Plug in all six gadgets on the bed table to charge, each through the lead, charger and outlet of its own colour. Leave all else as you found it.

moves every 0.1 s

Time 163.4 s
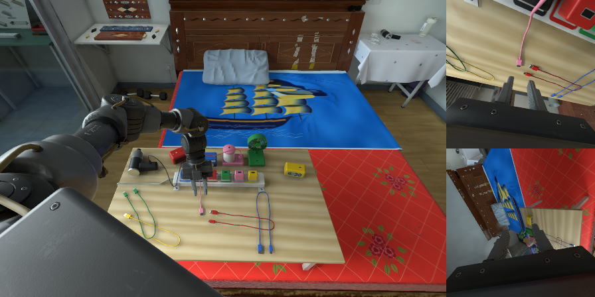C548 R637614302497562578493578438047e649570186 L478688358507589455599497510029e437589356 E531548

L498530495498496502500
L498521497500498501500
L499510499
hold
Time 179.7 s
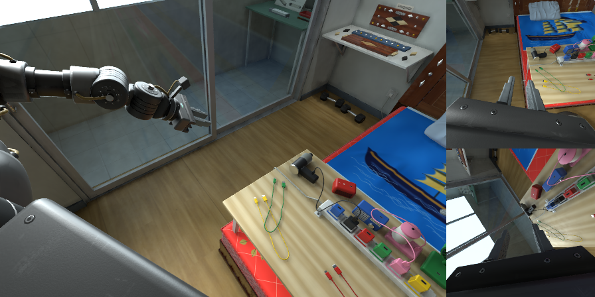C548 R631614313491562578498578437047e652570198 L488615386569562538534519408025e384550340 E527548

E379500
E358500
E348500
E351500
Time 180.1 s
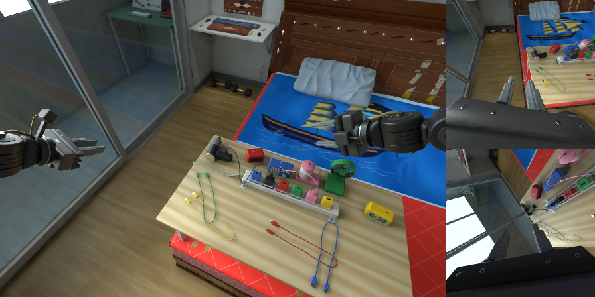C548 R560614374448562558535578448047e643570293 L400615351534562571581519445025e342550253 E491548

E368500
E396500
E432500
hold
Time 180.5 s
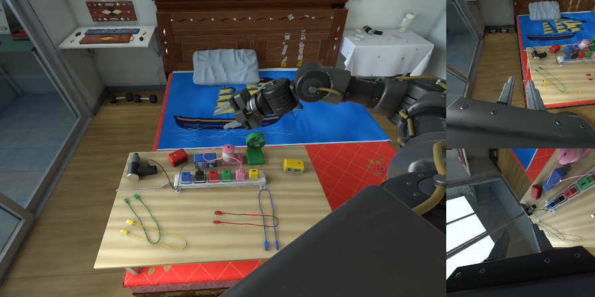C548 R495614387428562531553578467047e604570347 L359615300501562578597519483025e347550187 E467548

hold
hold
hold
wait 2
R504506496498498498478
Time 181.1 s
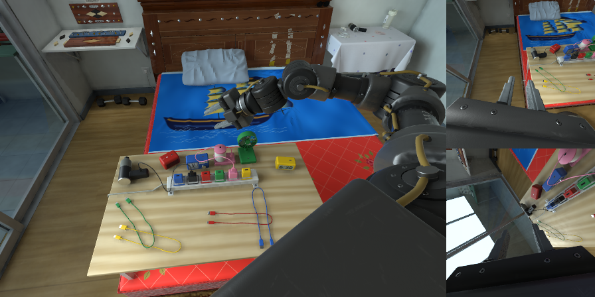C548 R490614387427562529554578468047e601570350 L357615296499562578597519486025e349550182 E465548

R510514490495496496500
R518527481492492493500
R525537474488489491500
R529544469486487489500
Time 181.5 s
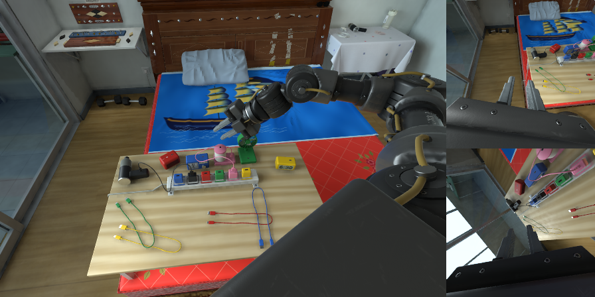C548 R498626379432572512565568466025e603570349 L357615296499562579597519486025e349550182 E465548

R531546468485487488500
R532548466485486488500
R532547467485486488500
R532547467485486488500
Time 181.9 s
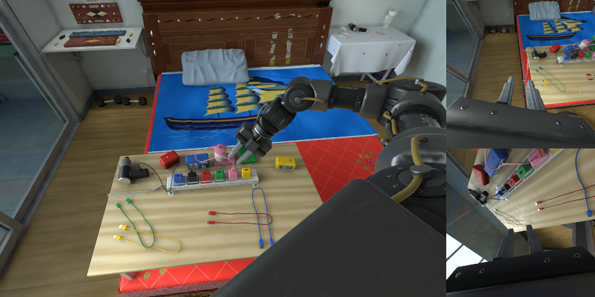C548 R510644365444582485581549468025e603572348 L357615296499562578597519486025e349550182 E465548

R532546467485486488500
R533546466485486488500
R533545466485486488500
R532546467485486488500
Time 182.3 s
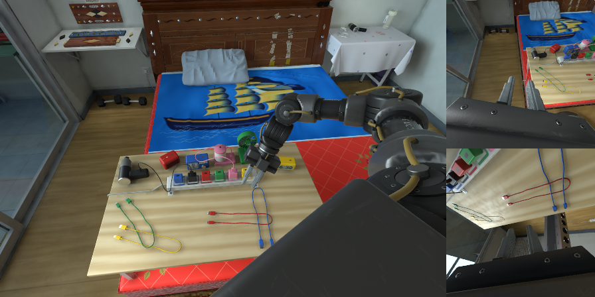C548 R523663352462583458592530476025e597578350 L357615296499562578597519486025e349550182 E465548

R531545467486487489500
R531545467486487489500e471522506
R532544467486487489500e466521507
R530544468487487489500e460521508
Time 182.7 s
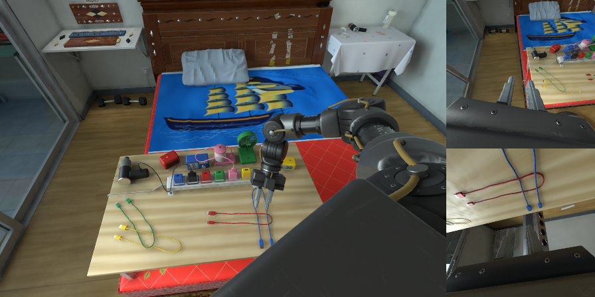C548 R534678341480578440598515487025e586587352 L357615296499562578597519486025e349550182 E465548

R529544469487488489500e456523505
R524539473490490491500e460524502
R518532478492492493500
R512523484496495496500
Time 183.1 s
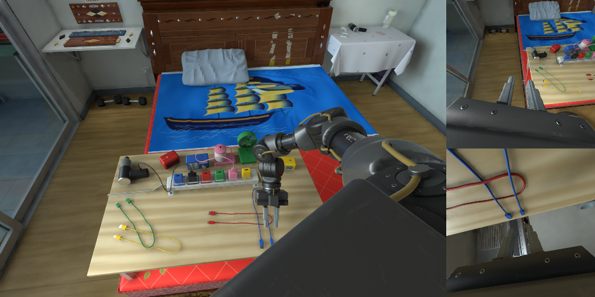C548 R543694330499569427600502500025e571596353 L357615296499562578597519486025e349550182 E465548

R507516489498497498500
R504507495
hold
R500500500
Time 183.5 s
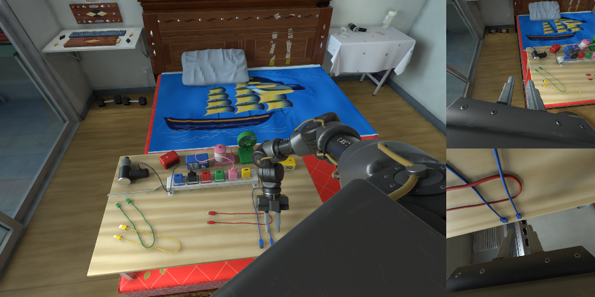C548 R545698327502567426600500502025e568600352 L357615296499562578597519486025e349550182 E465548

hold
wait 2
R500503498
R500507495
R500511491499499500500
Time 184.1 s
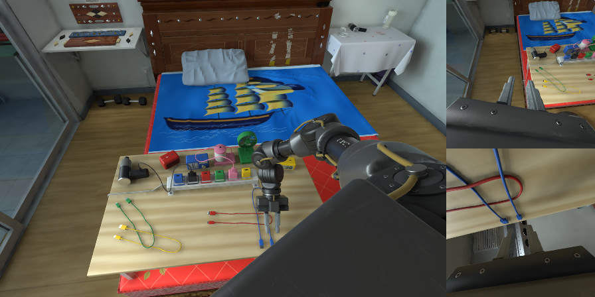C548 R545699326502567426600500502025e567601352 L357615296499562578597519486025e349550182 E465548

R500514489499498500500
R500514490
R501513492
R500511494
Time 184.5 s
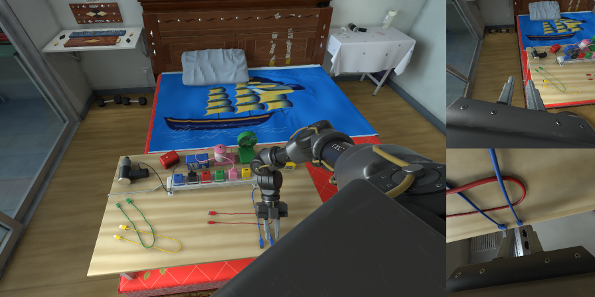C548 R545704322503566425600500504025e565605350 L357615296499562578597519486025e349550182 E465548

R500509496
R500506498
R500504498
R500502499
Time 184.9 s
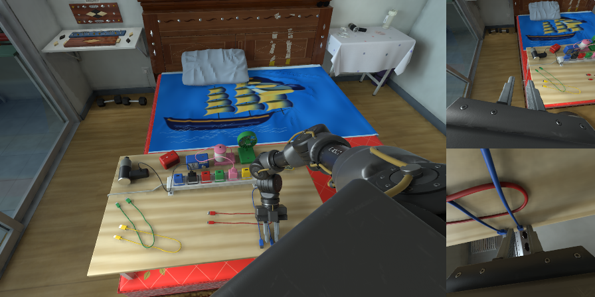C548 R545707321503566425600500504025e563607348 L357615296499562578597519486025e349550182 E465548

hold
hold
R500500500500500500475
hold
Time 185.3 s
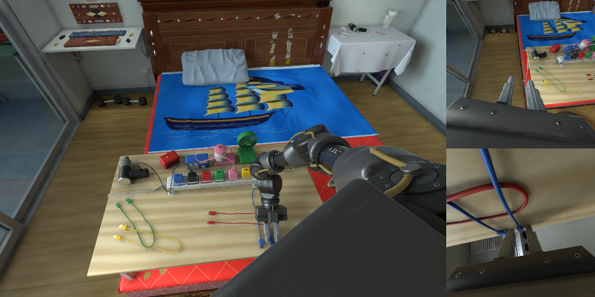C548 R545707321503567425600500504016e563607348 L357615296499562578597519486025e349550182 E465548

hold
hold
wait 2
R500494501501500500500
R499486502
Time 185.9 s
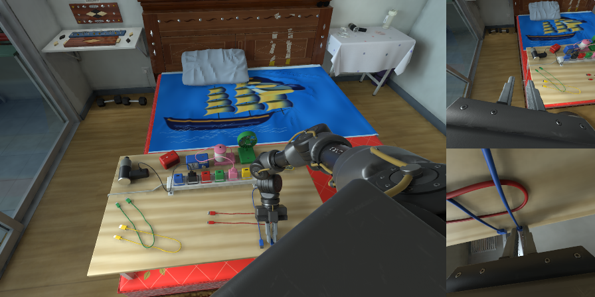C548 R545706321503567426600500504011e564606348 L357615296499562578597519486025e349550182 E465548

R497474504503500500500
R494464507504500501500
R488456514508500501500
R481453521512500502500
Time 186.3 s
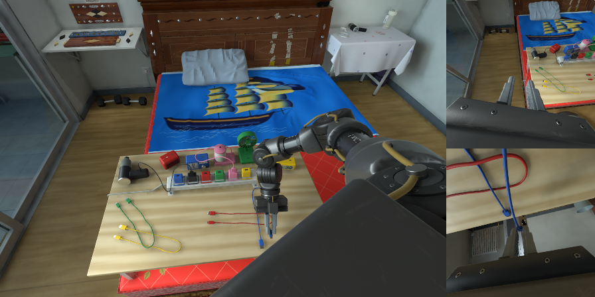C548 R541692325503573432600501504011e574596352 L357615296499562579597519486025e349550182 E465548

R474456530518499503500
R469462537522499504500
R465469541524499504500
R462474544526500504500
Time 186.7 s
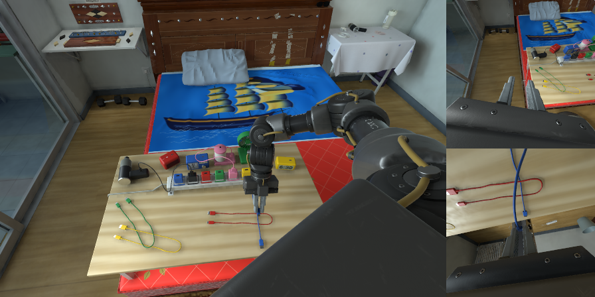C548 R529677340499590457600504506011e580584356 L357615296499562579597519486025e349550182 E465548

R459480548528499503500e486482511
R459485550529499503500
R458489552530499503500
R458491552530499503500
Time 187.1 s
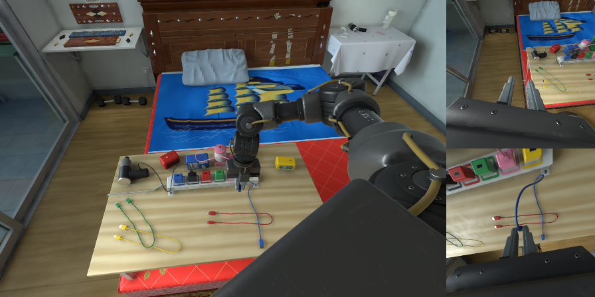C548 R513671360496600495599505509011e573579360 L357615296499562578597519486025e349550182 E465548

R458495552530499503500
R458499552530499503500
R458503553530499503500e465508502
R459507553530499502500
